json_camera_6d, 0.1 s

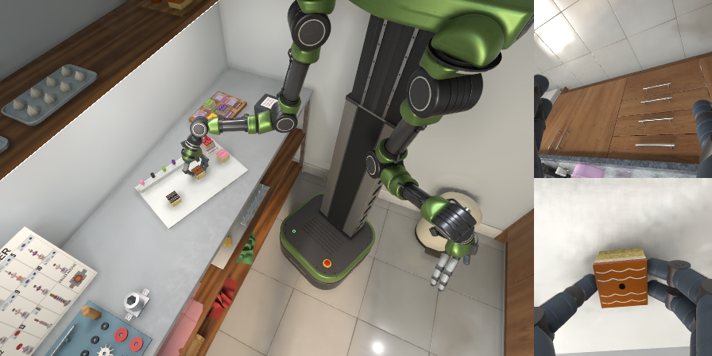R -318 -36 1370, 3 59 81, 73 -57 39, 41, tips 0 -30 145, 12 28 146, -12 28 146. L 557 282 896, 11 87 48, 84 -34 42, 126, tips 0 75 145, 12 -74 147, -12 -74 147. Base. Camera 1119, -3 -59 -81
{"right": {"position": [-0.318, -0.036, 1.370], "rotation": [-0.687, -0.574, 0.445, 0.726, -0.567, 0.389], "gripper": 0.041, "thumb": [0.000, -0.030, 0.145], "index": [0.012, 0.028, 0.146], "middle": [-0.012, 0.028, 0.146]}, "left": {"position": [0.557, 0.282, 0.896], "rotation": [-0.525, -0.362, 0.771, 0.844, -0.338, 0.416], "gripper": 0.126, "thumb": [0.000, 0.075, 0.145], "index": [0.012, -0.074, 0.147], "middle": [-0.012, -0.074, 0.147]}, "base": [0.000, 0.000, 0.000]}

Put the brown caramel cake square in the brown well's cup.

{"right": {"position": [-0.318, -0.047, 1.358], "rotation": [-0.687, -0.574, 0.445, 0.726, -0.567, 0.390], "gripper": 0.025, "thumb": [0.000, -0.028, 0.144], "index": [0.012, 0.025, 0.146], "middle": [-0.012, 0.024, 0.146]}, "left": {"position": [0.557, 0.282, 0.896], "rotation": [-0.525, -0.362, 0.770, 0.844, -0.338, 0.416], "gripper": 0.126, "thumb": [0.000, 0.075, 0.145], "index": [0.012, -0.074, 0.147], "middle": [-0.012, -0.074, 0.147]}, "base": [0.000, 0.000, 0.000]}
